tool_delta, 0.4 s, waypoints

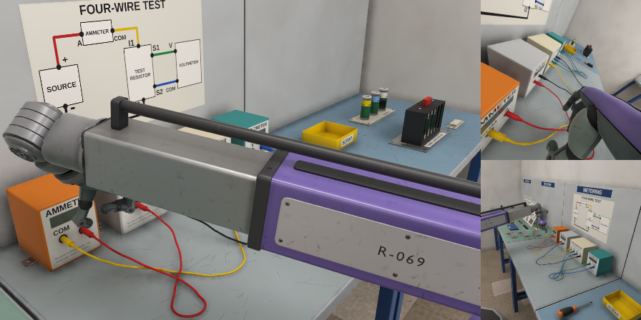R -234 400 670, -14 99 10, 73 3 69, 36, tips 15 10 113, 15 85 114, 6 36 86, -9 31 78, -18 32 70. Base. Camera 532, 0 40 92, 100 0 0

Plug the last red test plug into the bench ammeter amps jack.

R488499489497500499499t500500500i500500500m500500499r500500499l500500501 B500500500
